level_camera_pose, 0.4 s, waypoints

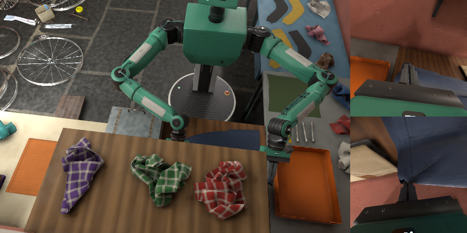R -11 1116 332, -11 59 -80, 99 -1 -14, 2. L 386 1016 254, -12 58 -80, -99 -1 14, 4. Base. Camera 1277, -1 88 47, 100 1 0
R497779333489559420599499486002 L597754313488558420401499514004 B500500500

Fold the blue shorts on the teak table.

R497779333489559420599500486002 L596754313489559420401499513002
